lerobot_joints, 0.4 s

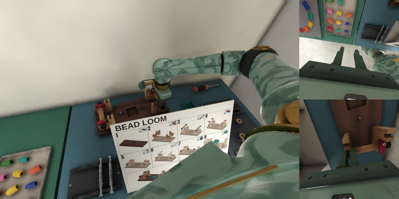R joints 70 55 -88 102 100 -90 -4, 430 -291 89, 0 0 -100, 98 -18 -1, 8. L joints 102 71 -87 126 145 -124 78, 342 311 310, -7 0 -100, -35 -94 2, 32. Torso joints 423. Base. Head -31 50. Camera 105 -39 609, 55 -32 -77, -51 -86 0
{"right_j1.pos": 70.0, "right_j2.pos": 55.4, "right_j3.pos": -88.4, "right_j4.pos": 102.3, "right_j5.pos": 99.7, "right_j6.pos": -90.1, "right_j7.pos": -4.2, "right_grip.pos": 7, "left_j1.pos": 101.9, "left_j2.pos": 71.2, "left_j3.pos": -87.0, "left_j4.pos": 125.6, "left_j5.pos": 144.9, "left_j6.pos": -123.9, "left_j7.pos": 78.2, "left_grip.pos": 29, "t1.pos": 422.9, "forward.pos": 0.0, "left.pos": 0.0, "turn_left.pos": 0.0, "pan.pos": -30.7, "tilt.pos": 50.5}

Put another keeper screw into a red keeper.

{"right_j1.pos": 70.2, "right_j2.pos": 55.6, "right_j3.pos": -88.4, "right_j4.pos": 102.6, "right_j5.pos": 100.0, "right_j6.pos": -90.5, "right_j7.pos": -3.9, "right_grip.pos": 22, "left_j1.pos": 101.9, "left_j2.pos": 71.2, "left_j3.pos": -87.0, "left_j4.pos": 125.6, "left_j5.pos": 144.9, "left_j6.pos": -123.9, "left_j7.pos": 78.2, "left_grip.pos": 29, "t1.pos": 422.9, "forward.pos": 0.0, "left.pos": 0.0, "turn_left.pos": 0.0, "pan.pos": -30.8, "tilt.pos": 50.4}
